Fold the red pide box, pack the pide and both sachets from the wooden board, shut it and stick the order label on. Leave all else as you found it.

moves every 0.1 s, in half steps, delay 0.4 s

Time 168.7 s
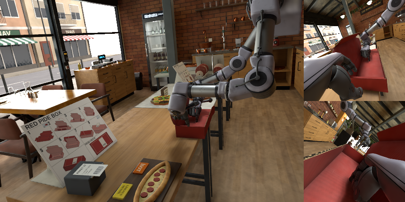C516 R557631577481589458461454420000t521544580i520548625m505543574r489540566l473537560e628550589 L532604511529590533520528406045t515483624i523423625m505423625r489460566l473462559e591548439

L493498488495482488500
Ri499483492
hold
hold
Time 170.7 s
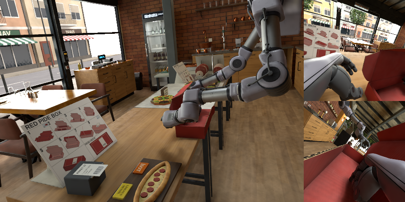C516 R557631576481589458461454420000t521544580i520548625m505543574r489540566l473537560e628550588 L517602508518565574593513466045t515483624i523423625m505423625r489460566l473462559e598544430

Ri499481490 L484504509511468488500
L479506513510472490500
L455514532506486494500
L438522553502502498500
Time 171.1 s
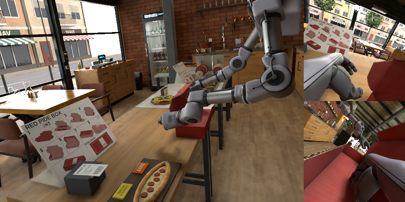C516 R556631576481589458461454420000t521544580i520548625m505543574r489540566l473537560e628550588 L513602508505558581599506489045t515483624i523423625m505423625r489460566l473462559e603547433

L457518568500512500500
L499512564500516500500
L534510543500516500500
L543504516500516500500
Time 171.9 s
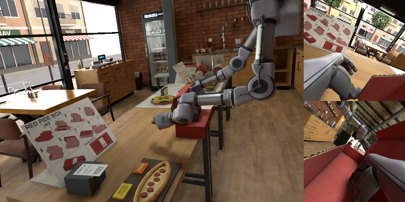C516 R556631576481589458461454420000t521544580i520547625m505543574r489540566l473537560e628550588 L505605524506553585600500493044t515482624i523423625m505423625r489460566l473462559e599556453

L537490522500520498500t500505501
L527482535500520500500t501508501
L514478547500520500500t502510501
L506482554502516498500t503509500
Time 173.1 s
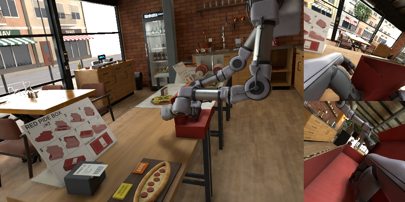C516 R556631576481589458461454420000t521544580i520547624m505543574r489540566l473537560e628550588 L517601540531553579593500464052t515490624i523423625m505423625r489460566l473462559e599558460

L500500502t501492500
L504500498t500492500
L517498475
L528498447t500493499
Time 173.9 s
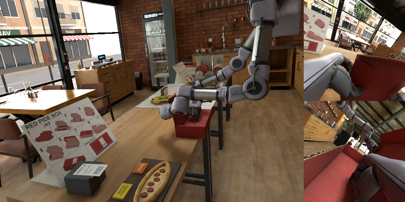C516 R556631576481589458461454420000t521544580i520548625m505543574r489540566l473537560e628550588 L518600540531553579593500464044t516482625i523423625m505423625r489460566l473462559e598558462

L491498430488492507500
L512496445481510513500
L526498453475520515500
Ri498481490 L528498457475520513500
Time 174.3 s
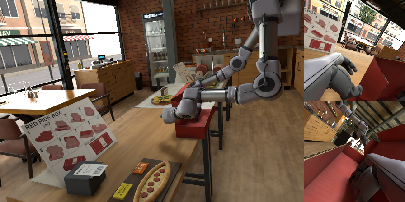C516 R556631576481589458461454420000t521544580i520547625m505543574r489540566l473537560e628550588 L517601523521554581597500475041t516479624i523423625m505423625r489460566l473462559e602553446

L521498471484514509500
L510500490
hold
hold
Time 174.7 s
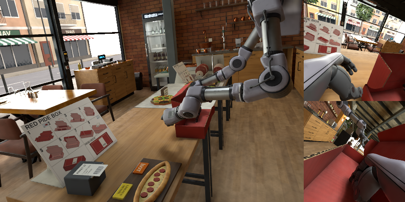C516 R556631576481589458461454420000t521544580i520547625m505543574r489540566l473537560e628550588 L519600511521567571595505468044t515482624i523423625m505423625r489460566l473462559e602547435

hold
R518522499 L514500497492512504500
R524518497 L526498495484524509500
R528508493 L534498495483530513500
R530496495 L538502496485528513500
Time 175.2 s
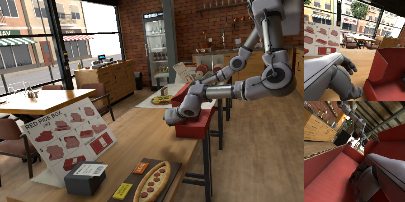C516 R556631576481589458461454420000t521544580i520547625m505543574r489540566l473537560e628550588 L521600509522571567593506464044t515482624i523423625m505423625r489460566l473462559e602545430

R522478495i499485492 L540502496487528513500
R506460496 L536500498489528514500
R500454502502502500500i500502501 L532498501491530518500
R506460510i500504502 L536500502491528520500
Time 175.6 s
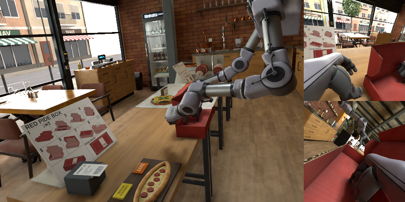C516 R558631576480589460460455420000t521544580i520542622m505543574r489540566l473537560e632553586 L524600508526577558587507452044t515482624i523423625m505423625r489460566l473462559e602543429

R515464515502502498500i500504502 L538502504493528520500
R515466517502502498500i500504502 L536502504493528520500
R513468517502502500500i500503501 L536504504493528522500
R515468519502502500500i500503501 L540504506493528522500
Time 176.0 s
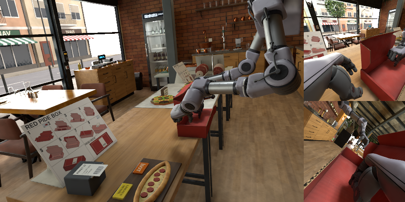C516 R560624576480590461460457419000t521542581i520538621m505543574r489540566l473537560e639556580 L532600507527585545575511434044t515482624i523423625m505423625r489460566l473462559e603542426

R515468519502502498500 L540504506493528522500
R515468519502504498500 L538502506493528522500
R517472521504504498500 L536502508493528522500
R527476529504506498500 L535504513493526520500
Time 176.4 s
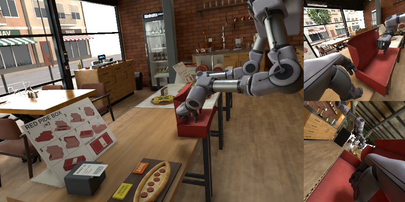C516 R563617579480591463458458419000t521544581i520544623m505543574r489540566l473537560e644558578 L539600507522591535558517420044t515482624i523423625m505423625r489460566l473462559e607541426

R546484548506510496500 L529504517497524518500
R563490565508514494500 L527504517499522516500
R573496573510518492500 L525504519499520516500
R575498573510518492500 L521504521501518516500
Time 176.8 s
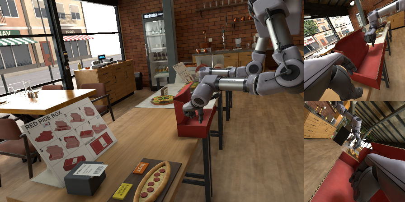C516 R566610583481592466456461420000t521544581i520545624m505543574r489540566l473537560e649559578 L547601508513595527538521410044t515482624i523423625m505423625r489460566l473462559e612543427

R577498575510518494500 L519506523501518514500
R571498569510518494500 L517504521501518514500
R546500546 L511502514500512510500
R517502515
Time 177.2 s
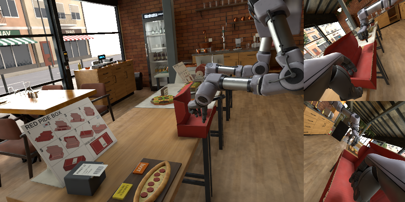C516 R578608595481594473447467422000t521544581i520545624m505543574r489540566l473537560e662561584 L552602511504597524520522405044t515482624i523423625m505423625r489460566l473462559e618546431

L496500498
hold
L502502502500500498500t500501501i500499500
Lt515493501i501489500m500495501r500500502
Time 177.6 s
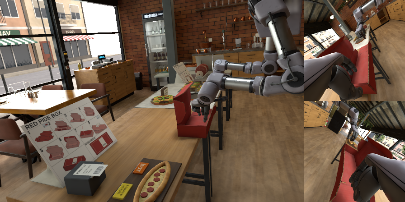C516 R592607609483597481437474427000t521544581i520545624m505543574r489540566l473537560e678560593 L556603516498597524507524403044t515482624i523423625m505423625r489460566l473462559e622549436

R498500500 Lt540474494i503467495m500479503r500501516l500501507
Lt552452478i506446482m500455498r499475547l499493528
L500500500t537437461i505452477m500440485r494424547l492458544
Lt500436456i503472482m500452480r492402518l484422523
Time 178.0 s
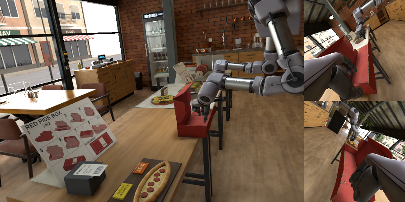C516 R592607609483597481437474427000t521544581i520545624m505543574r489540566l473537560e679559593 L556603516498597524506524403044t515483624i523423625m505423625r489460566l473462559e622549436

Li501489490m500474484r492419484l484424496
Lt490484489i501493493m500489491r497471486l492462488
Lt496500502i499506506m500501500r499495495l498491493
Lt498515510i496537524m500543518r502524514l502507505
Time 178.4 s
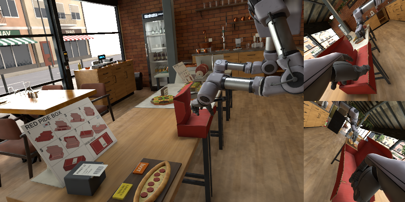C516 R592607609483597480437474427000t521544581i520545624m505543574r489540566l473537560e679559593 L556603516499597524507524403049t571439605i528372611m505379624r488436614l472455589e622549437

Lt487528512i493570528m500589503r507571510l508539513
Lt475540507i492579515m500594466r508593475l515571493
Lt469542497m500559453r505570449l513567467
Lt477529493i498525497l507538457
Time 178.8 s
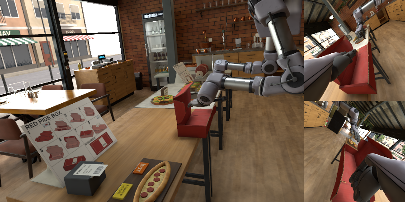C516 R592607609483597480437474427000t521544581i520545624m505543574r489540566l473537560e678559593 L555603516499597524507524403029t560400577i530361601m505352608r481362605l457384591e622549436

Lt487515495
Lt493505496i500503499m500500494r500500494l500501491
Ri501507502 Lt498502498r500500498l500500497
Lt498502499i500503499
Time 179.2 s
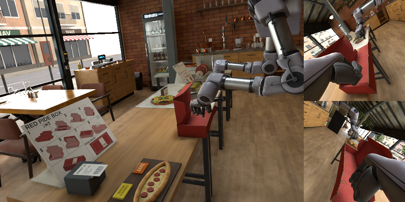C516 R592607609483597480437474427000t521544581i520545624m505543574r489540566l473537560e678559593 L555603516499597524507524403000t536438587i521442628m505454588r489457587l472453587e622549436

Ri501507502 Lt499501498
Ri501509503 Lt499500498
Ri501507502 Lt499500498
Ri501507502
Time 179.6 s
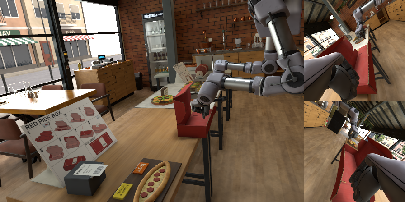C516 R592607609483597480437474427000t521544581i520545624m505543574r489540566l473537560e678559593 L555603516499597524507524403000t524455583i521451625m505456575r489460566l473463560e622549436

Ri501507502
hold
Ri501507501
Ri501507501
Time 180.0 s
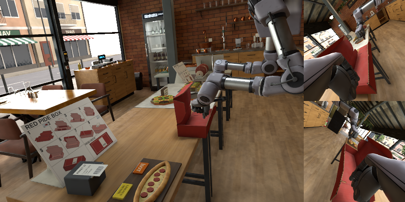C516 R592607609483597481437474427000t521544580i521552626m505543574r489540566l473537560e678559593 L555603516499597524507524403000t522456581i520453624m505456575r489460566l473463559e622549436

Ri501508501
Ri501511501
Ri501511501
Ri501511500 B499499501
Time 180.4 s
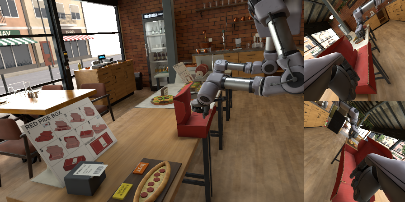C516 R592607609483597480437474427000t521544580i521559628m505543574r489540566l473537560e678559593 L555603516499597524507524403000t522456580i520454624m505456575r489460566l473463559e622549436

Ri501511500 B497492511
Ri501511499 B493481529
Ri501513499 B488468547
Ri501512498 B486461556
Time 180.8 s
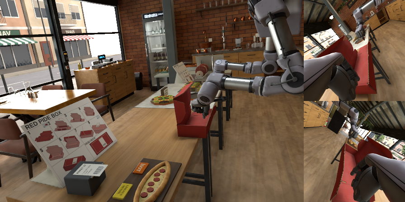C516 R592607609483597480437474427000t521544580i523571629m505543574r489540566l473537560e678559593 L555603516499597524507524403000t522456580i520454624m505456575r489460566l473463559e622549436

Ri501513498 B486461555
Ri501512497 B489469545
Ri501513497 B493481528
Ri501511496
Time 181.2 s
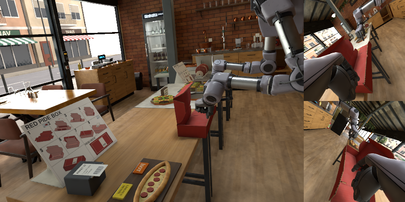C516 R591607609484597479442474422005t521544580i524585629m505543574r489540566l473537560e679560600 L562602513497597524514524404000t522456580i520454624m505456575r489460566l473463559e634549439

Ri501510496
Ri501506497
Ri501507497
Ri501507497
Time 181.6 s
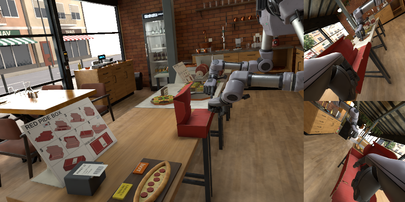C516 R592607611488597478453475416013t521544580i525601625m505543574r489540566l473537560e679560612 L575603512494597524526524407000t522456580i520454624m505456575r489460566l473463559e656549447

Ri501507497
Ri501507497
Ri501506497
Ri501506496
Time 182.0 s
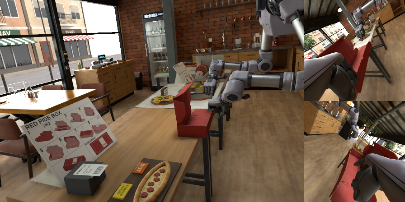C516 R591607610487597478453474416016t521544580i526608623m505543574r489540566l473537560e679560612 L574603511494597523526524406000t522456580i520454624m505456575r489460566l473463559e655549447

Ri501506496
Ri501506496
Ri501506496
Ri501506496
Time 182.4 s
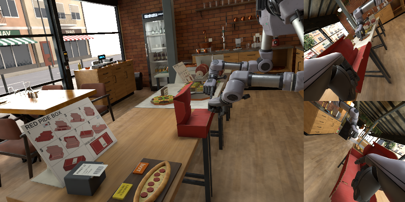C516 R591607610487597478453474416021t521544580i527616620m505543574r489540566l473537560e679559612 L574603511494597523526524406000t522456580i520454624m505456575r489460566l473463559e655549447

Ri501506496
Ri501506496
Ri501506496
Ri501506496
Ri501506496
Ri501506496
Ri501506496
Ri501505495
Ri501505495
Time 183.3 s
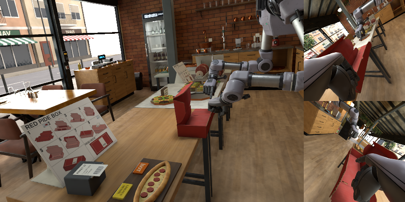C516 R591607610487597477453474416024t521544580i528623616m505543574r489540566l473537560e679559612 L574603511494597523526524406000t522456580i520454624m505456575r489460566l473463559e655549447

Ri501505495
R504500501500502498500i501506495 L498500502
R527502508507512493500 L491504517500506500500
R550502516512522488500i501505495 L482508534500512500500
R568504521517526484500i501505495 L479510543500514500500
R565504523517528484500i501505495 L477508543500514500500
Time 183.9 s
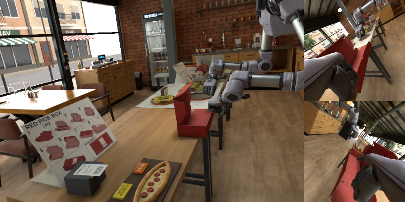C516 R591607610487597477453474416027t521544580i529630610m505543574r489540566l473537560e679559612 L574603511494597523526524406000t522456580i520454624m505456575r489460566l473463559e655549447

R564504520517528484500 L475508541500514500500
R564504520517528482500i501505495 L475508541500516500500
R566504521517528482500i501505495 L477508543500516500500
R564504520517528482500i501504494 L475508541498514500500
